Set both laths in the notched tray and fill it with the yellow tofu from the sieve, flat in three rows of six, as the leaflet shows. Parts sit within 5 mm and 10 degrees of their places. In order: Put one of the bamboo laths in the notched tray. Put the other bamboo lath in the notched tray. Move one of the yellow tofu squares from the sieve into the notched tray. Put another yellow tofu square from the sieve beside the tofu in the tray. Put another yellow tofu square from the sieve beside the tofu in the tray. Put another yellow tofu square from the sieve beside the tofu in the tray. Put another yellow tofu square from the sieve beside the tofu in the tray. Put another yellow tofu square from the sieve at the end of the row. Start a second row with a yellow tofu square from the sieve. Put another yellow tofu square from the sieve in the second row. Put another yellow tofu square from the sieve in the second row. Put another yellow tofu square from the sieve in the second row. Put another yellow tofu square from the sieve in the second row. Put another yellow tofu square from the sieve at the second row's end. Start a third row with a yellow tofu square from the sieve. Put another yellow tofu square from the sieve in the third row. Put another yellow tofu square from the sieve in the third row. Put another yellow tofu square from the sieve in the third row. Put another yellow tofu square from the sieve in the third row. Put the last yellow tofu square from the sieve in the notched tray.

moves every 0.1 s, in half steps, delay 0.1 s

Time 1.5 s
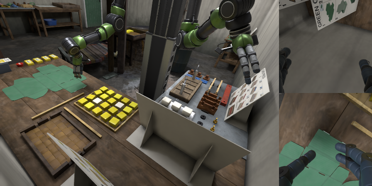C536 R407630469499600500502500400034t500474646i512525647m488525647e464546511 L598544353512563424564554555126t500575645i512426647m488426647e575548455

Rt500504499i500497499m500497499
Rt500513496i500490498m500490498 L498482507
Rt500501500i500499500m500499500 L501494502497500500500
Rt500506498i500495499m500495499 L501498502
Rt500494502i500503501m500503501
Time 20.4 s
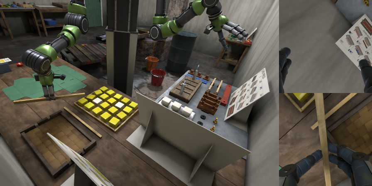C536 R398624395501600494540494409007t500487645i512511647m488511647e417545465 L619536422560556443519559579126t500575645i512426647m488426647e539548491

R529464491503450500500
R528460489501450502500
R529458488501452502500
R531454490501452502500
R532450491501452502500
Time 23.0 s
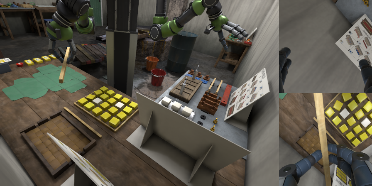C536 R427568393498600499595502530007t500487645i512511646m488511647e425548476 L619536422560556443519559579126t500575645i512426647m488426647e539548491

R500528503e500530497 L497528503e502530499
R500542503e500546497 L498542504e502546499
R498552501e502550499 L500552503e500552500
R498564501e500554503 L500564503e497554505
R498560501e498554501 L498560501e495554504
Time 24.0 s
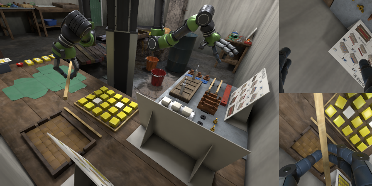C536 R427589394498600499595502530007t500487645i512511646m488511647e425565477 L619557422560556443519559579126t500575645i512426647m488426647e538566492

R498550501e500552497 L500550503e502552499
R498550501e500552497 L498550501e502552499
R498548501e500552497 L498548501e502552499
R498548501e500552497 L498548501e503552497
R500550503e502552499 L500550503e502552499
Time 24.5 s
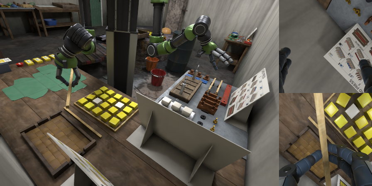C536 R427600393498600499595502530007t500487645i512511646m488511647e425577477 L619568422560556443519559579126t500575645i512426647m488426647e538577492

R500552503e500552500 L500552503e500552500
R500552503e500552500 L498550504e500552500
R498550501e500552497 L497548503e502552499
R498548501e500552497 L497548503e502552499
R498544501e502552496 L498544501e503552495
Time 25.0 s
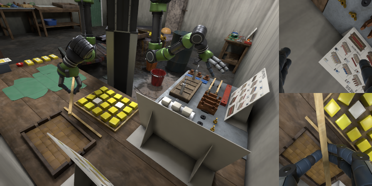C536 R427611394498600499595502530007t500487645i512511646m488511647e425588477 L619579422560556443519559579126t500575645i512426647m488426647e538588492

R498536501e500548494 L498536501e506548492
R498522501e502534496 L500522503e506534492
hold
hold
L498500501
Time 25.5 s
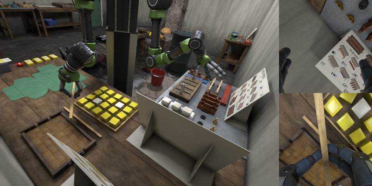C536 R427617393498600499595502530007t500487645i512511646m488511647e425596476 L619585422560556443519559579126t500575645i512426647m488426647e539597491

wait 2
R493500480500490500500
R485500452500480500500
R477500417502468499500
R470500391502458499500
R464502372500452497500
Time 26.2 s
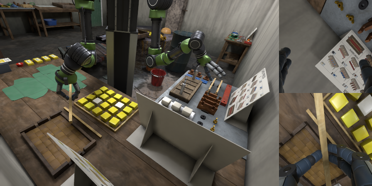C536 R425617387498600500592502539007t500487645i512511646m488511647e426596471 L619585422560556443519559579126t500575645i512426647m488426647e539597491

R464510365499448498500
R465532370499448498500
R467556381497452500500
R471582401497460500500
R478598422496468498500
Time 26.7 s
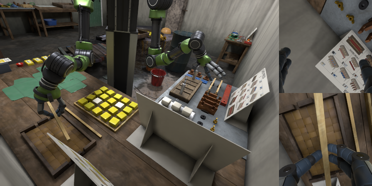C536 R418622359499600501572499569007t500487645i512511646m488511647e424590454 L619585422560556443519559579126t500575645i512426647m488426647e539597491

R486594446496478498500
R490578467497486500500
R494548484497492500500
R498524494
hold
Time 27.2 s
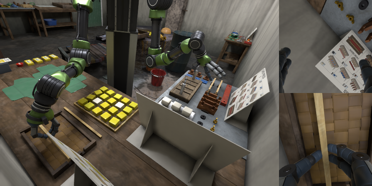C536 R414640347500600501560500580007t500487645i512511646m488511647e423587447 L619585422560556443519559579126t500575645i512426647m488426647e539597491

hold
hold
R500500503i500492497m500490496
R500504503
R500508503499502498500
R501512502
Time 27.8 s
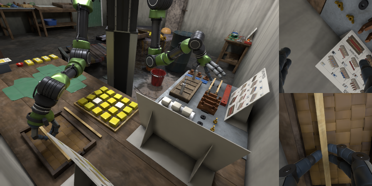C536 R414641347500600500559500580007t500487645i512511646m488511646e423587448 L619585422560556443519559579126t500575645i512426647m488426647e539597491

R500512503
R500512503
R500512503
R500514503
R500514503
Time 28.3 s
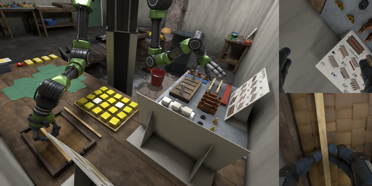C536 R414644347500600500560500580007t500487645i512511646m488511646e423587448 L619585422560556443519559579126t500575645i512426647m488426647e539597491

R500514503
R498512501
R498512501
R500512500
R500512500
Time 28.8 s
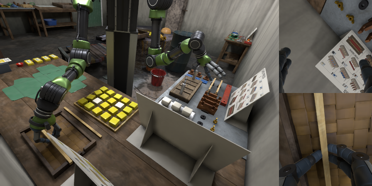C536 R414647347500600500560500580007t500487645i512511646m488511646e423587448 L619585422560556443519559579126t500575645i512426647m488426647e539597491

R500512503
R500510503
hold
hold
Rm500491496
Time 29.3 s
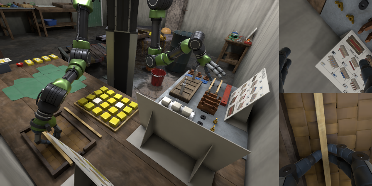C536 R414649347500600500560500580007t500487645i512511646m488511646e423587448 L619585422560556443519559579126t500575645i512426647m488426647e539597491

Rt500504499i500496499m500496499
Rt500499500i500501500m500501500
Rt500498500i500502500m500502500
Rt500498500i500503500m500503500
Rt500497500i500504500m500504500
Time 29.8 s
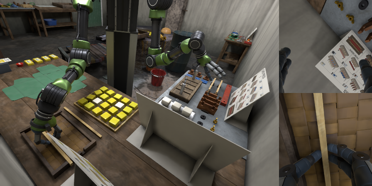C536 R414649347500600499560500580010t500485645i512512647m488512647e423587448 L619585422560556443519559579126t500575645i512426647m488426647e539597491

Rt500491500i500510500m500510500
Rt500483500i500517500m500517500
Rt500486500i500516500m500516500
hold
hold
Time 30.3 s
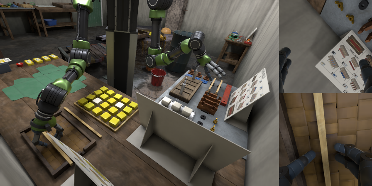C536 R415649347500600499560500580040t500470645i512527647m488527647e423587448 L619585422560556443519559579126t500575645i512426647m488426647e539597491

hold
hold
R498482501
R498456501
R503420503
R511390507
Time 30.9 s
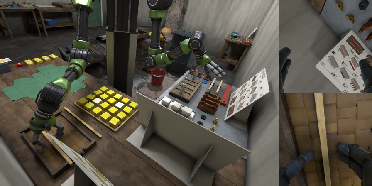C536 R414647347500600499560500580048t500467645i512532647m488532647e423587448 L619585422560556443519559579126t500575645i512426647m488426647e539597491

R540388516
R579408527
R612444538
R630472544
R623488542500498500500
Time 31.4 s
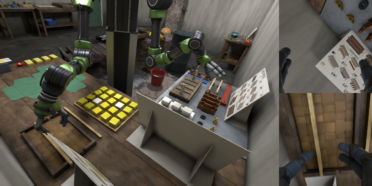C536 R425627350500600499560501580048t500467645i512532647m488532647e426588450 L619585422560556443519559579126t500575645i512426647m488426647e539597491

R602496536
R566498525500500500500
R533500514
R511500507500500500500
hold
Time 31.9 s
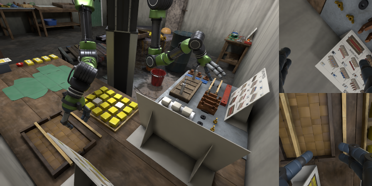C536 R445626357500600499560501580048t500467645i512532647m488532647e432589453 L620585422560556443519559579126t500575645i512426647m488426647e539597491

hold
R498498501
hold
B502503500
B504506499
hold
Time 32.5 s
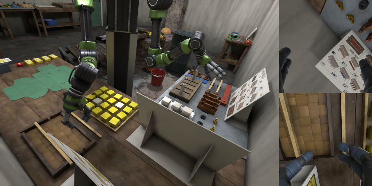C536 R446626357500600499560501580048t500467645i512532647m488532647e433589453 L620585422560556443519559579126t500575645i512426647m488426647e539597491

hold
hold
hold
hold
hold
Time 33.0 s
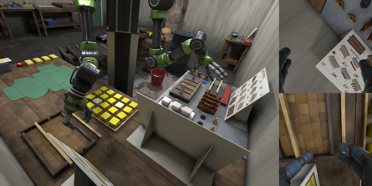C536 R447626356500600499560501580048t500467645i512532647m488532647e434589452 L621585421560556443519559579126t500575645i512426647m488426647e540597490

hold
hold
hold
hold
R512498516
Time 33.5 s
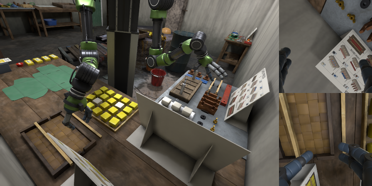C536 R447626356500600499560501580048t500467645i512532647m488532647e434589452 L621585421560556443519559579126t500575645i512426647m488426647e540597490

R528500529
R549508548502498499500
R559518557
R554544557503496500500
R543566544
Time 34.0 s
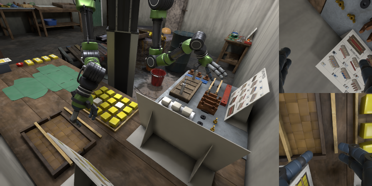C536 R453627362500600499559501581048t500467645i512532647m488532647e435591457 L621585421560556443519559579126t500575645i512426647m488426647e540597490

R526574530
R516564518502500499500
R506540510
hold
hold
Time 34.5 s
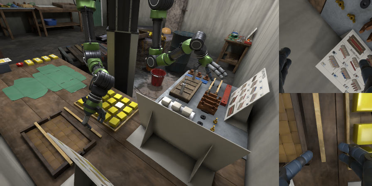C536 R460640369500600500558500581048t500467645i512532647m488532647e436592462 L621585421560556443519559579126t500575645i512426647m488426647e540597490

hold
hold
R500516500
R500534500
R500548500
R500546500
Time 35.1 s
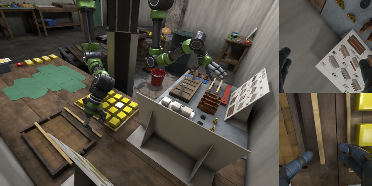C536 R460643369500600501558500581048t500467645i512532647m488532647e436592462 L621585421560556443519559579126t500575645i512426647m488426647e540597490

R498540501
R500532503
R500520503
hold
hold
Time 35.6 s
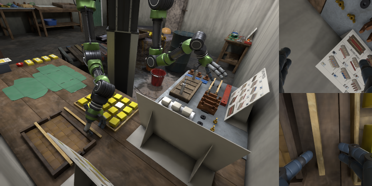C536 R460652369500600501558500581048t500467645i512532647m488532647e436592462 L621585421560556443519559579126t500575645i512426647m488426647e540597490

hold
Rt500504500i500496500m500496500
Rt500505500i500495500m500495500
Ri500495500m500495500
Rt500505500i500495500m500495500
Rt500505500i500495500m500495500
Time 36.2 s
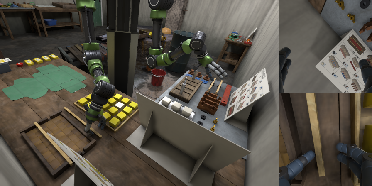C536 R460652369500600500558500581040t500471645i512528647m488528647e436592462 L621585421560556443519559579126t500575645i512426647m488426647e540597490

Ri500495500m500495500
Rt500504500i500495500m500495500
Rt500504500i500495500m500495500
Rt500504500i500495500m500495500
Rt500504500i500495500m500495500
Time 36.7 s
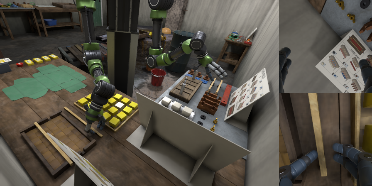C536 R460652369500600500558500581026t500477645i512521647m488521647e436592462 L621585421560556443519559579126t500575645i512426647m488426647e540597490

Rt500504500i500495500m500495500
Rt500504500i500495500m500495500
Rt500504500i500495500m500495500
Rt500504500i500495500m500495500
Rt500505500i500495500m500495500
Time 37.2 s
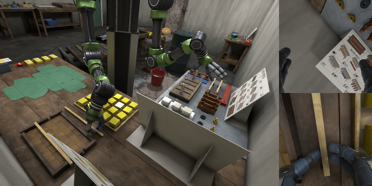C536 R460652369500600500558500581013t500483645i512514647m488514647e436592462 L621585421560556443519559579126t500575645i512426647m488426647e540597490

Rt500502500i500495500m500494500
Rt500503499i500497499m500497499
Rt500509495i500493496m500492496
Rt500516492i500489494m500489494
Rt500517492i500488494m500487494
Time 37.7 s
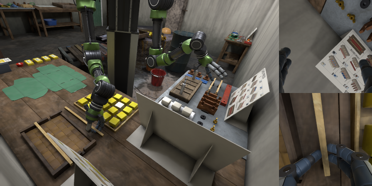C536 R460652369500600500558500581007t500486645i512510646m488511647e436592462 L621585421560556443519559579126t500575645i512426647m488426647e540597490

R498496501t500515493
R498484501
R497470503
R498458501
R498458501
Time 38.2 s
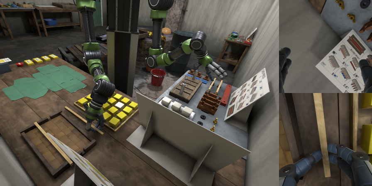C536 R460649369500600500558500581006t500487644i512510646m488510646e436593462 L621585421560556443519559579126t500575645i512426647m488426647e540597490

R498468501
hold
hold
hold
hold
R493482492
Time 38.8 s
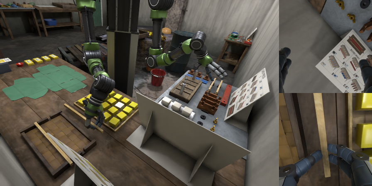C536 R460644369500600500558500581006t500487644i512510646m488510646e436593462 L621585421560556443519559579126t500575645i512426647m488426647e540597490

R486466478
R470464447501502502500
R455474417503502503500
R446486397502504506500
R443492394502504506500
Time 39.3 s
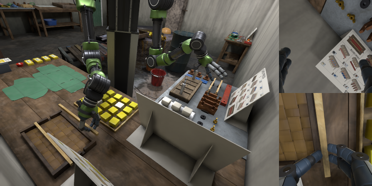C536 R455640359499600501559499581006t500487644i512510646m488510646e436590455 L621585421560556443519559579126t500575645i512426647m488426647e540597490

R449496410
R460496432500502503500
R476496460
hold
hold
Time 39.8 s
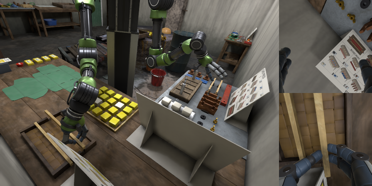C536 R447639343497600503561500580006t500487644i512510646m488510646e437581439 L621585421560556443519559579126t500575645i512426647m488426647e540597490

hold
Rt500514494i500487494m500487494
hold
R498502501
R498506504
R498510504
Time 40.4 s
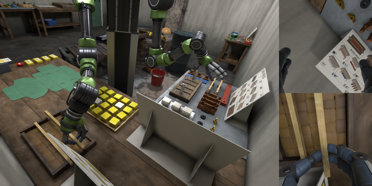C536 R446639342497600502561500580006t500487644i512510646m488510646e437581439 L621585421560556443519559579126t500575645i512426647m488426647e540597490

R498514504501500502500
R498514501
R498512501
R498512501
R500512503
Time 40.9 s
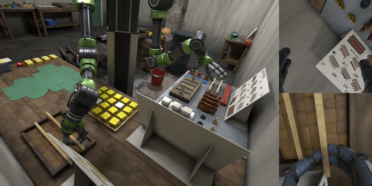C536 R446642342496600503561500580006t500487644i512510646m488510646e437581438 L621585421560556443519559579126t500575645i512426647m488426647e540597490

R500512503
R500512503
R498514501
R498514501
R498512501
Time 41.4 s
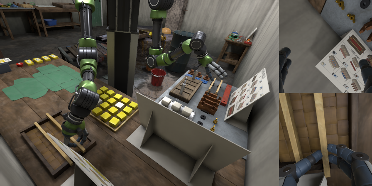C536 R446645343496600503561500580006t500487644i512510646m488510646e437581438 L621585421560556443519559579126t500575645i512426647m488426647e540597490

R498512501
R498512501
R498512501
R498510501
R498508501
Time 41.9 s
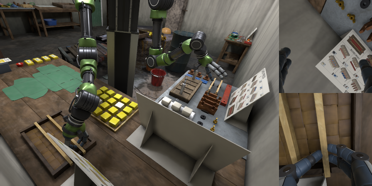C536 R446648342496600503561500580006t500487644i512510646m488510646e437580438 L621585421560556443519559579126t500575645i512426647m488426647e540597490

hold
hold
R498500501t500512496i500488495m500488495
Rt500505498i500494498m500494498
Rt500499500i500501500m500501500
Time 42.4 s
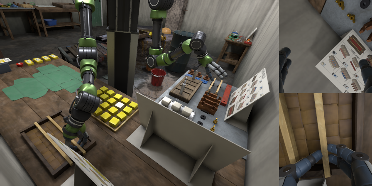C536 R446649342496600503561500580006t500487644i512510646m488510646e437580438 L621585421560556443519559579126t500575645i512426647m488426647e540597490

Rt500499500i500502500m500502500
Rt500498500i500503500m500503500
Rt500497500i500504500m500504500
Rt500489500i500511500m500513500
Rt500483500i500518500m500521500
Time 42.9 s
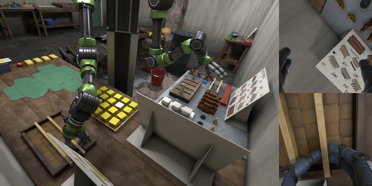C536 R446649342496600503561500580013t500483645i512513646m488513646e437580437 L621585421560556443519559579126t500575645i512426647m488426647e540597490

Rt500487500m500524499
Rm500520499
Rm500513499
Rt500499501m500499501
Ri500501500m500493501
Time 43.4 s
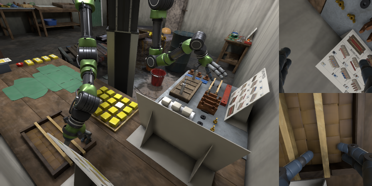C536 R446650342496600503561500580050t500468645i512531646m488540645e437580438 L621585421560556443519559579126t500575645i512426647m488426647e540597490

R498478504m500492501
R498452504t500502500i500499500m500499501
R501430528499502498500t500500499i500501500m500497500
R506424566
R512444609500504497500t500499500i500501500m500497500
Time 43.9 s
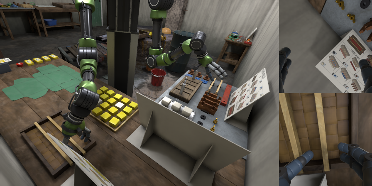C536 R446645343496600503561500579048t500468646i512531646m488535647e437582439 L621585421560556443519559579126t500575645i512426647m488426647e540597490

R515466640500504497500
R516486657500506497500
R517496664499506496500
R517500664
R516502660500504497500
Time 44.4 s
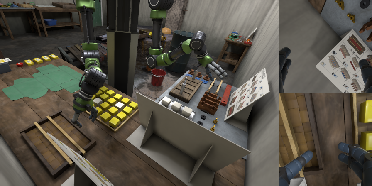C536 R450636371498600501563500577048t500467645i512532646m488532647e433593464 L621585421560556443519559579126t500575645i512426647m488426647e540597490

R515502640500504497500
R511502614
R507502576
R503500540502502499500
R500500516
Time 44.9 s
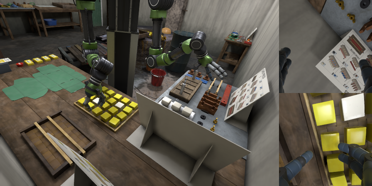C536 R453636398500600500565500576048t500467645i512532646m488532647e425598486 L621585421560556443519559579126t500575645i512426647m488426647e540597490

hold
hold
hold
R500518503500498500500t500498500i500501500m500502500
R500534503
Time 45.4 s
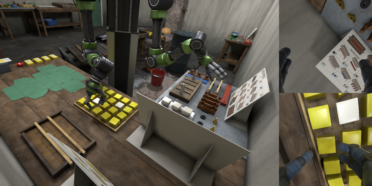C536 R453636400501600500566499575048t500467645i512532646m488532647e425598487 L621585421560556443519559579126t500575645i512426647m488426647e540597490

R500542503
R498538501500498500500i500501500
R497528500
R497520500
R497512500
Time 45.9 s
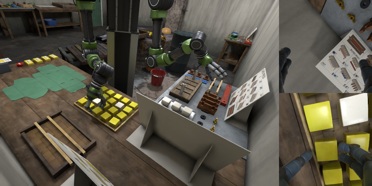C536 R453644400500600501565499576051t500465645i512533646m488533647e424598488 L621585421560556443519559579126t500575645i512426647m488426647e540597490

R497510500
hold
hold
hold
Rt500504500i500496500m500496500
Rt500505500i500495500m500495500
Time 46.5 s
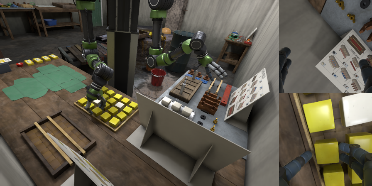C536 R453645399500600501565499576051t500465645i512533646m488533647e424598489 L621585421560556443519559579126t500575645i512426647m488426647e540597490

Rt500505500m500495500
Rt500505500i500495500m500495500
Rt500501500i500500501m500499500
Rt500503499i500498499m500497499
Rt500507498i500495499m500495499
hold
R498494501i500495499m500495499
